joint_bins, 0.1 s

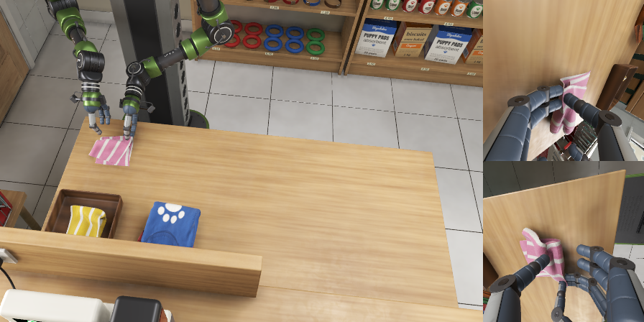R joints -38 -21 117 -30 -51 -133, 388 -40 66, 20 13 -97, -98 -3 -21, 40, tips 0 -29 145, 12 28 147, -12 28 147. L joints -56 -24 100 -89 -59 -71, 393 54 34, 66 -4 -75, 74 14 65, 0, tips 0 8 143, 12 -9 145, -12 -9 144. Torso joints 673. Base. Camera 1303 588 1356, -55 -6 -83, -17 99 4

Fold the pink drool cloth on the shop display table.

128 128 128 128 128 128 81 128 128 128 128 128 128 128 128 128 133 127 133 138 135 119 1 128 128 128 128 128 128 128 128 128 128 128 128 128
